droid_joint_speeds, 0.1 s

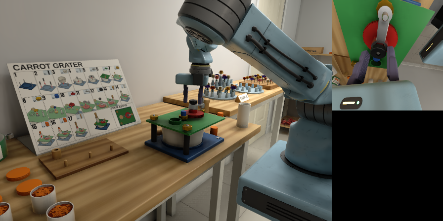R joints -70 63 -99 131 36 94 156, 408 63 151, 1 0 -100, -90 -43 -1, 37. Torso joints 507. Camera -3 691 328, 64 -72 -28, -75 -67 2

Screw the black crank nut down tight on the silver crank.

[0.07, -0.55, 0.39, -0.05, 0.04, -0.70, -1.60, 0.49, -0.001]
